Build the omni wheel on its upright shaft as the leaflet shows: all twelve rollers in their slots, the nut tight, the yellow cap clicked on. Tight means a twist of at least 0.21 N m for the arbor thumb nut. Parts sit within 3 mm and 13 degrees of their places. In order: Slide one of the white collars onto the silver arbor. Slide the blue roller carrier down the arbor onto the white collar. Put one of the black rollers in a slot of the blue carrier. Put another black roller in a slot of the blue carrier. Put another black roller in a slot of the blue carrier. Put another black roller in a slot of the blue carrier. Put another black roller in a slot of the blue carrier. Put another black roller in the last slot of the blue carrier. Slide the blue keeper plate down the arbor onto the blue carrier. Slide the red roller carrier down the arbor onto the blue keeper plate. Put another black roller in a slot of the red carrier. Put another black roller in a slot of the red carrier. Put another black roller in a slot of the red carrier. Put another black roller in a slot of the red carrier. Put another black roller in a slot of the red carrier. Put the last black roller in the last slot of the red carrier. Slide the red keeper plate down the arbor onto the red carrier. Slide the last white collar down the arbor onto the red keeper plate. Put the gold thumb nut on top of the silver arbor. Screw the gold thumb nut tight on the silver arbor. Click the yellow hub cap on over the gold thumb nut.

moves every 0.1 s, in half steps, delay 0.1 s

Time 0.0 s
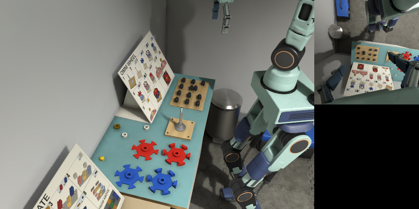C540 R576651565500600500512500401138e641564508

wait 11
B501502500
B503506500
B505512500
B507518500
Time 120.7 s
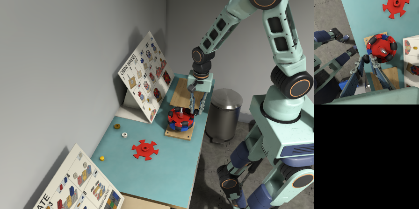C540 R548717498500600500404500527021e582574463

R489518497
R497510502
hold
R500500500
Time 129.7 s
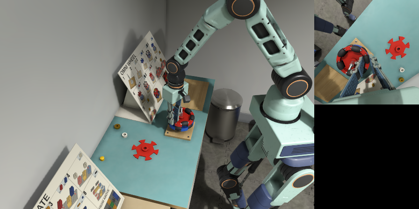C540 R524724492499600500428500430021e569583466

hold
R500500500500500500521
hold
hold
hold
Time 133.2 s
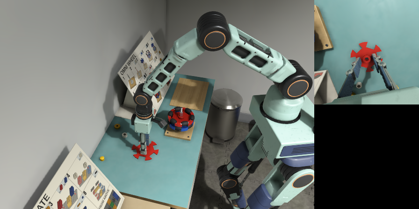C540 R493743470499600500480500402042e548605459

R500500500500500500460
R500500500500500500460
R500500500500500500460
hold
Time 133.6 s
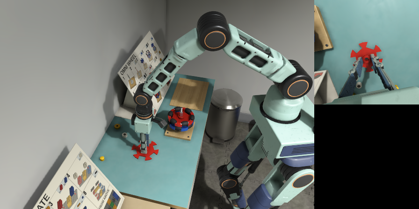C540 R493743470499600500480500402027e548605459

hold
hold
R500496500
R500478500
R500454500500504500500
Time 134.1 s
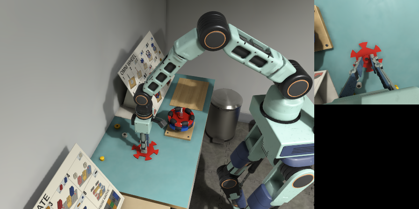C540 R493743470499600500480500402027e548605459

R503426501499512498500
R508408505499518498500
R522402517500522500500
R537408529500524500500
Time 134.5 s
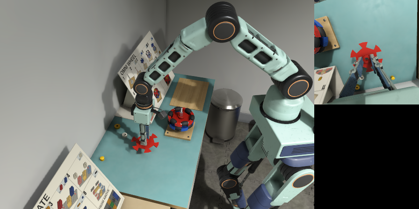C540 R494728470499600500473499404027e555596459

R554428542501526497500
R566448554501526497500
R575464562499526498500
R579474564499526498500
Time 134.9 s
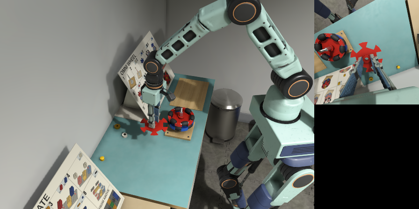C540 R505712479499600500455499411027e569583461

R582478565501526497500
R581480563501524497500
R573486558501520497500
R563494553501516497500
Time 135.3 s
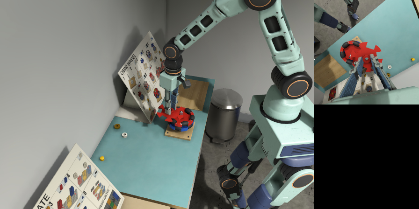C540 R523706493499600499438499421027e580575466

R544504537502510499500
R524512520
R510510508
hold
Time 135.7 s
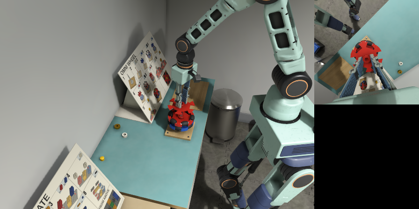C540 R533707501499600500432499426027e585573469

hold
R500500500
R500502500
R500514500
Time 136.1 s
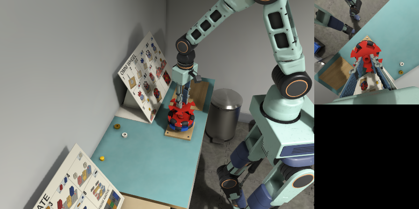C540 R534707501499600500432500426027e584573469

R500528500
R500534500
R500532500
R500522500
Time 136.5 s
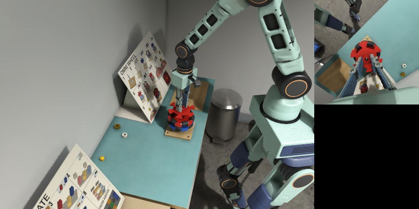C540 R534713501500600500432500426027e580575470

R500516500
R500518500
R500522500
R501522502
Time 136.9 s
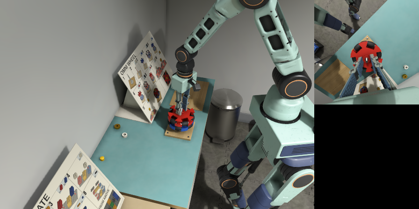C540 R533718501499600500432500426027e577577471

R501520502
hold
R500504500
hold
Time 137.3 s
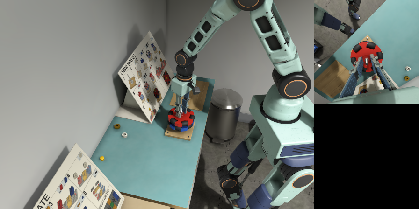C540 R533721501499600500432499426027e574579472

hold
R501500502499500498511
hold
hold
hold
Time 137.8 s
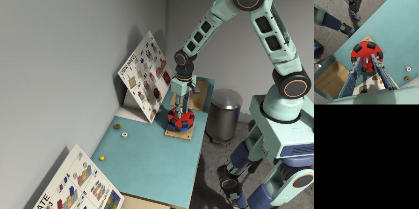C540 R534721501500600500432500426038e574579472

R499496498
R499478498
R497456499
R485434498500494500500
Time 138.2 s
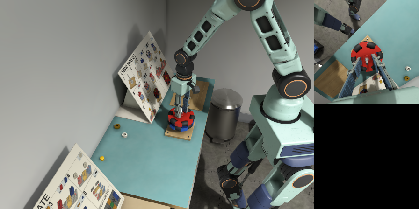C540 R533719501500600500432500426038e575578472

R466426495500488500500
R439462488500484500500e491506485
R413508485500480500500
R404540481499480498500
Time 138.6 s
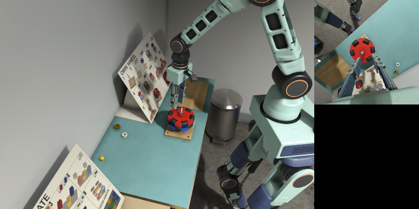C540 R526706500499600500438499422038e580575469

R406550485500480500500
R411552484501480502500
R411554484501480502500
R411556484499480503500
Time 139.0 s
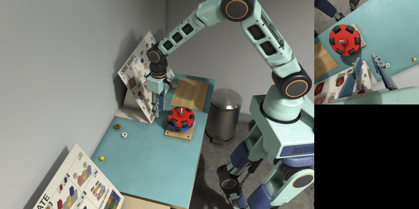C540 R506716497501600500451500413038e563587468

R408556484499480503500
R409554485499480503500
R413554485499480503500
R421552485499484503500
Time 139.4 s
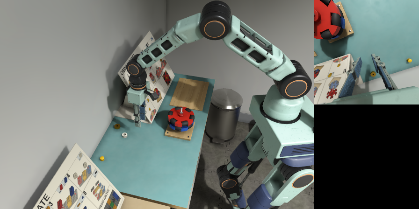C540 R486728493501600500465500406038e549603469

R429548487499488503500
R453536491
R474526495
R487514498502498503500
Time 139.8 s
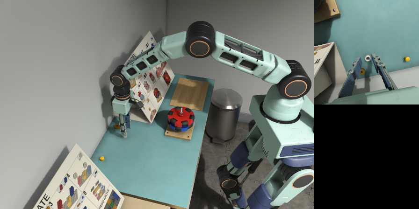C540 R471738491501600499474500404038e540619470

hold
hold
hold
R501512502
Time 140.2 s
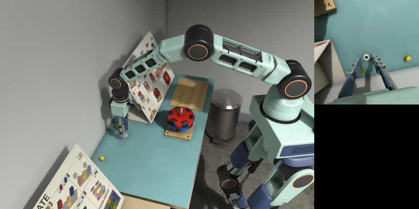C540 R469739491500600500474500403038e540621470

R499522503
R499522503
R501516502
R500510500
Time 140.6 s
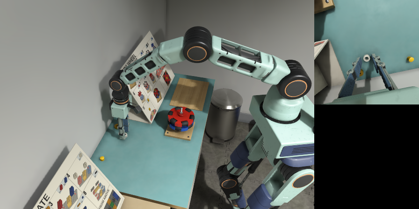C540 R469743491500600500474500403038e539623470

hold
hold
hold
R500498500500502500462
hold
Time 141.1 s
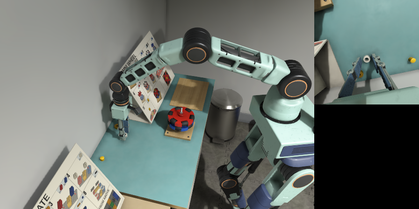C540 R469744491500600500474500403038e539624471

R500500500
hold
hold
hold
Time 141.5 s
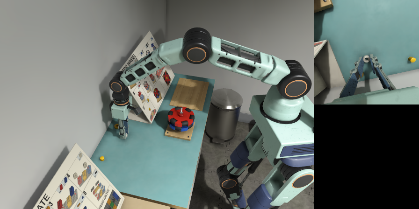C540 R469744491500600500474500404023e539624470

R503488501
R505468501
R524448504498506501500
R555436509499514498500
